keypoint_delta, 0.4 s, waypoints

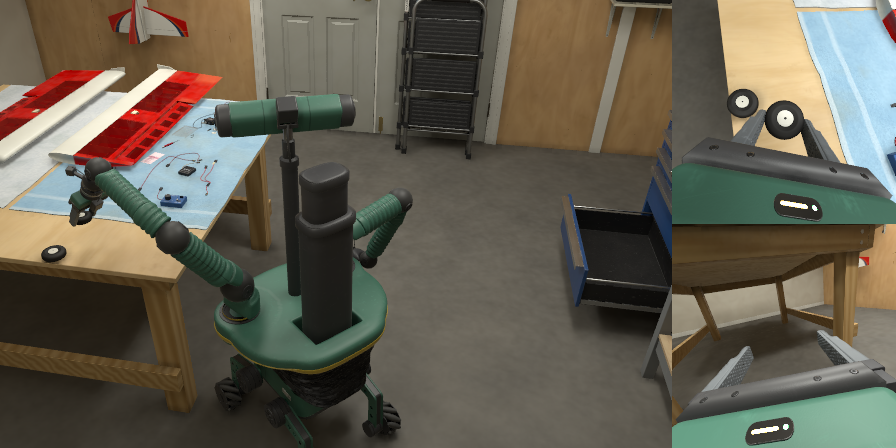R -101 1525 2154, -86 7 50, 49 -7 87, 110. L -811 1092 1700, -46 83 32, 57 0 82, 62. Base. Camera 1805, 0 55 83, 100 0 0

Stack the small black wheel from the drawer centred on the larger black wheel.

R500500500499500500499499500 L431529456495501493506501509 B500500500
